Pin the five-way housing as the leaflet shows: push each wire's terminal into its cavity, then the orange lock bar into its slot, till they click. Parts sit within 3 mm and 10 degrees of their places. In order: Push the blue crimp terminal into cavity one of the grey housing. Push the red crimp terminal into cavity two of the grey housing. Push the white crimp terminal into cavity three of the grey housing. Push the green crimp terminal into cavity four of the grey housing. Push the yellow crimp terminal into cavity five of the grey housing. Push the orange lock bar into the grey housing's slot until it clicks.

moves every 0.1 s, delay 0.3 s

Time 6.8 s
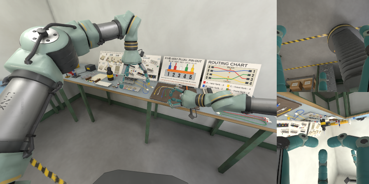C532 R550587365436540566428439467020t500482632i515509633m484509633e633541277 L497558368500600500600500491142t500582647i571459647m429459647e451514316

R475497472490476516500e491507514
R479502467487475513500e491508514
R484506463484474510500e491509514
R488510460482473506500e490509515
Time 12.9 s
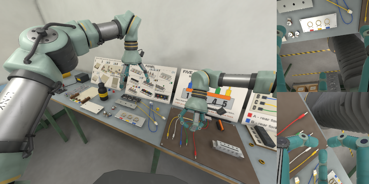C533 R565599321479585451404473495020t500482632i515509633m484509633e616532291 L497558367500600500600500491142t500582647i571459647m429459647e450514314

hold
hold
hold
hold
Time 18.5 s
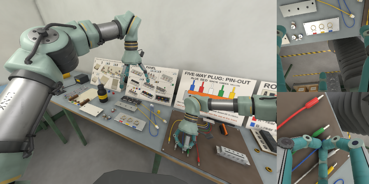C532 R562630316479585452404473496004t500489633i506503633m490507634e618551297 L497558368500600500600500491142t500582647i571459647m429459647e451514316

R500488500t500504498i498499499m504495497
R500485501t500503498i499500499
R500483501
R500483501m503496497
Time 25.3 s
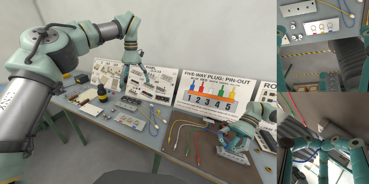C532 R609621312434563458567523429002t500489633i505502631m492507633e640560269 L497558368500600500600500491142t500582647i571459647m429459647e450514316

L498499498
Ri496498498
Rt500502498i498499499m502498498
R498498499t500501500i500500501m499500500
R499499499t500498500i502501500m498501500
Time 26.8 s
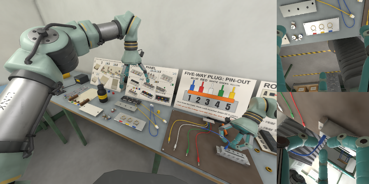C532 R612617313439570462567520429020t500481633i515509632m485509633e641557268 L497558368500600500600500491142t500582647i571459647m429459647e450514316

R484463493483532478500
R474464490482533478500
R466469487482534478500
R459479484481534478500
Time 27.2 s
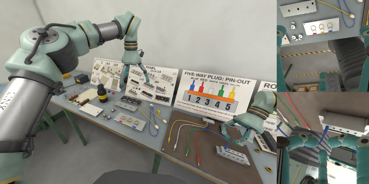C532 R611610313444576467549499413021t500482632i516509632m484509632e643552263 L497558368500600500600500491142t500582647i571459647m429459647e450514316

R455488483481534478500
R452495482481534478500
R451499482481534478500
R452505483481534478500
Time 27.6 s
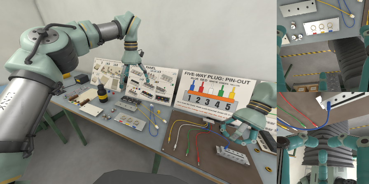C532 R601601310452583470512473405021t500482632i516509632m484509632e644548258 L497558368500600500600500491142t500582647i571459647m429459647e450514316

R454511484481535478500
R458519486482535478500e486496529
R464528490482535478500e485502532
R473537494482534478500e483507535
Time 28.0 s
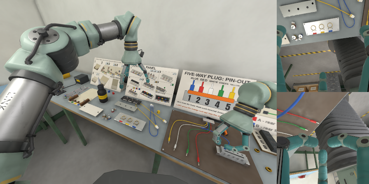C532 R586602304462587468469456416021t500482632i516509632m484509632e643547260 L497558368500600500600500491142t500582647i571459647m429459647e451514316

R483543498481534478500e483511534
R491544501481534477500e483515533
R496540503482534477500e483514530
R499533504484531479500
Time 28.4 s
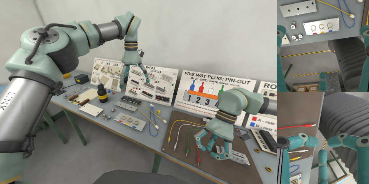C532 R576611301471588463431454444021t500482632i516509632m484509632e639547269 L497559368500600500600500491142t500582647i571459647m429459647e451514316

R500525503487526483500
R500519502490519488500
R500514501
R500512499
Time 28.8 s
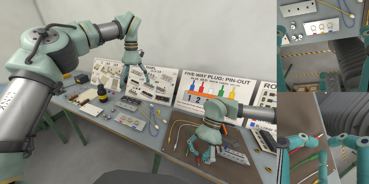C532 R575624302477586455407466482021t500482632i516509632m484509632e634551279 L497558368500600500600500491142t500582647i571459647m429459647e451514316

R499510499
R499507499
R499504499
hold
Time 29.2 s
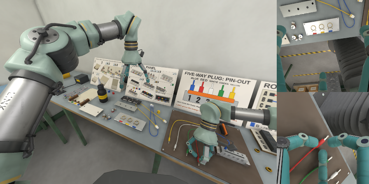C532 R575629303478585451404473497021t500482632i516509632m484509632e632554282 L497558368500600500600500491142t500582647i571459647m429459647e451514316

hold
Rm500500501
R499500499500500500500
Rt500499501
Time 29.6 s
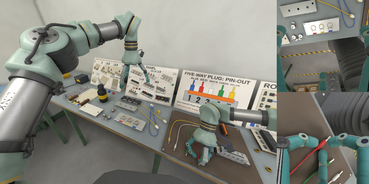C532 R575630303478585452404474497020t500482632i516509632m484509632e632555283 L497558368500600500600500491142t500582647i571459647m429459647e451514316

hold
Rt500504500i497498500m503498500
Ri496498500m504497500
Rt500505500m504497500
Rt500504500i496498500m504497500
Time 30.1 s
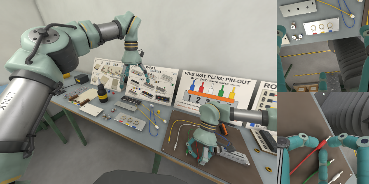C532 R575630303479585452404474497020t500482632i516509632m485509632e632554282 L497558368500600500600500491142t500582647i571459647m429459647e451514316

Rt500504500i496498500m504497500
R499496499t500504500i496498500m504497500
R499492500t500499500i496498500m500499500
R500488501i496498500
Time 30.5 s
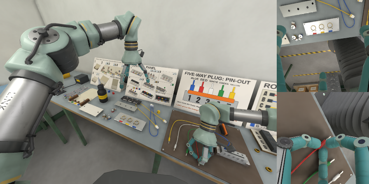C532 R575631303478585452404474497010t500487632i512507632m489507633e632555282 L497558368500600500600500491142t500582647i571459647m429459647e451514316

R500486501i496497500
R500484501i496497500
R500483501t500503499i499499498m504498498
R500486501t500504498i498499497m506497496
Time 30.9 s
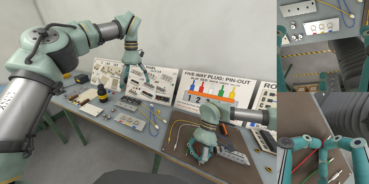C532 R575629303478585452404473497005t500488633i508505633m490506633e632554282 L497558368500600500600500491142t500582647i571459647m429459647e451514316

hold
Rt500504498i497499498m505496496
hold
Ri498499499m504495497
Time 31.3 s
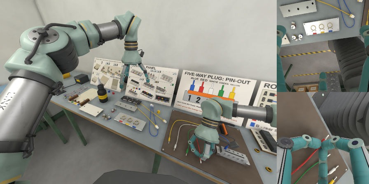C532 R576624303478585452404473497003t500488633i505502631m491506633e632551281 L497558368500600500600500491142t500582647i571459647m429459647e451514316

hold
R499495499502497501500
R499490499505493505500
R500483500510486510500
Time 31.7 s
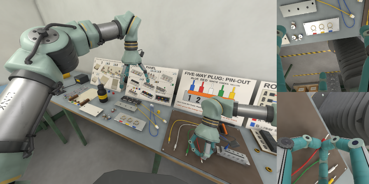C532 R576624304478585452404473497002t500488633i505502631m492506633e632551281 L497558368500600500600500491142t500582647i571459647m429459647e451514316

R500475500514479516500
R502467501517473519500
R503459501519470521500
R508454502520469522500
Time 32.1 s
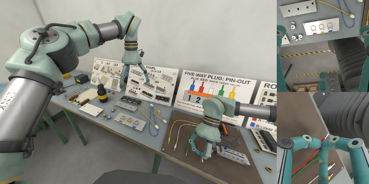C532 R576622304478586454405470489002t500488633i505502631m492506633e633550280 L497558368500600500600500491142t500582647i571459647m429459647e451514316

R514453502520469523500
R523458502520469523500t500504497m503494497
R532465502520469523500
R540474502520469523500
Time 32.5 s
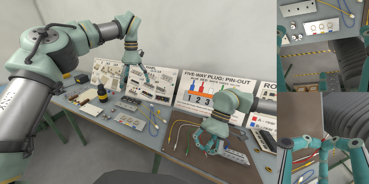C532 R577611305471588463422456455002t500488633i505502631m492506633e638547272 L497558368500600500600500491142t500582647i571459647m429459647e451514316

R545483502521469523500
R548491502521469522500
R549496502521469522500
R549501502521469522500e504504490
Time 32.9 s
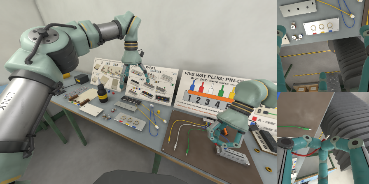C532 R588598306458586472460454420002t500488633i505502631m491506633e644547258 L497558368500600500600500491142t500582647i571459647m429459647e451514316

R548507502521468522500e502506497
R543516503521468522500e499506505
R535527504521468522500
R523534505521469522500
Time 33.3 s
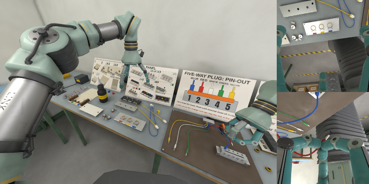C532 R601597307447581475495467406002t500488633i505502631m491506633e646549253 L497558368500600500600500491142t500582647i571459647m429459647e451514316

R511536506521469523500
R502532504519471521500
R497526503516476517500
R496517501512483512500
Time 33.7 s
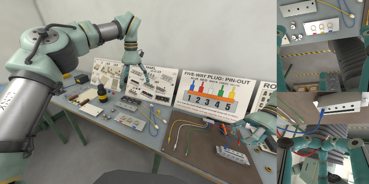C532 R613604309437572472533492406002t500488633i505502631m491506633e646552255 L497558368500600500600500491142t500582647i571459647m429459647e450514317

hold
R497502499504496503500
hold
hold
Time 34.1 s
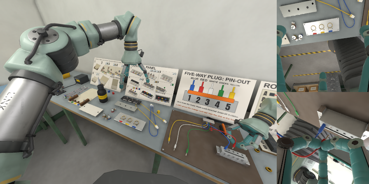C532 R614613310431564466557518420002t500488633i505502631m491506633e643556262 L497558368500600500600500491142t500582647i571459647m429459647e450514316

R499499499
R499499499501500500500
R499501498505500502500
R498503497509500504500
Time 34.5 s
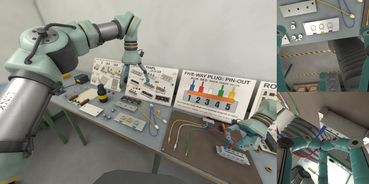C532 R613614310431564466559522422002t500488633i505502631m491506633e643557263 L497558368500600500600500491142t500582647i571459647m429459647e450514316

R498505497509500504500
R498505498
R498505499i499500500m504494496
R498506499
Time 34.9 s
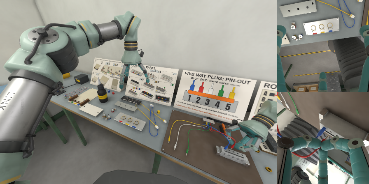C532 R613615310429564469559528424002t500488633i505502631m491506633e644558261 L497558368500600500600500491142t500582647i571459647m429459647e450514316

R498506499
R499506499
R499507499
R499508499
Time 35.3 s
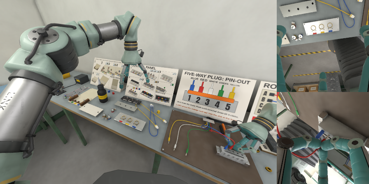C532 R613617310428564471558531425002t500488633i505502631m491506633e645559260 L497558368500600500600500491142t500582647i571459647m429459647e450514316

R499508499
R499506499
R499504499
hold
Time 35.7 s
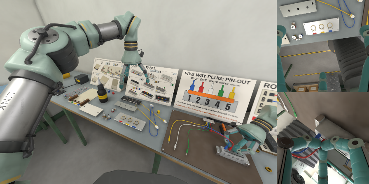C532 R613620310428564471558531425002t500488633i505502631m491505633e644560260 L497558368500600500600500491142t500582647i571459647m429459647e450514316

R499499499
R499495499
R499494499
R499494499500500500500
Rt500505497i498500499
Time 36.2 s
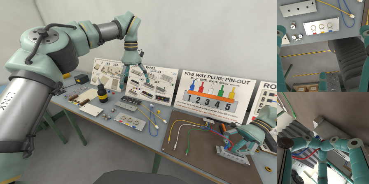C532 R613621310428564471558532425002t500488633i504501630m490505634e644561261 L497558368500600500600500491142t500582647i571459647m429459647e451514317

hold
hold
R499497499
Rt500502498i499500499m502497497
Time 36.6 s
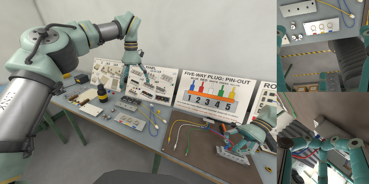C532 R613620310429564471558531425002t500488633i504502631m491505634e644560260 L497558368500600500600500491142t500582647i571459647m429459647e450514316

R499499499t500499500i500499500m500499500
Rt500498500i501501500m499501500
R499499499t500497500i503502500m497502500
R500498500500500499500t500496500i504503500m496502500
R502495500501500497500t500493500i509506501m493504500
R505492501502500494500t500496499i509505501m495503499
R508489502504500491500i507504501
